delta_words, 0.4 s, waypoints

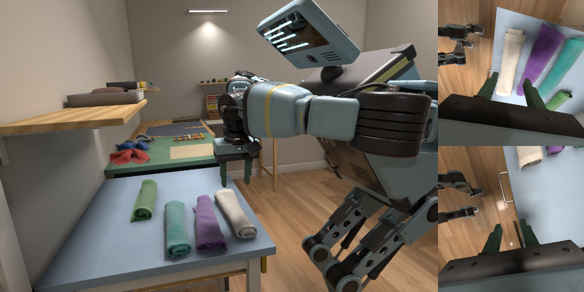R 68 277 963, -6 98 -18, -98 -10 -19, 39. L 31 267 645, -4 99 17, -98 -1 -19, 53. Base. Camera 1162, -1 25 97, 100 5 0

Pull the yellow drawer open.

R left 1 away 1 cw 1 L right 0 tipaway 0 B426513498
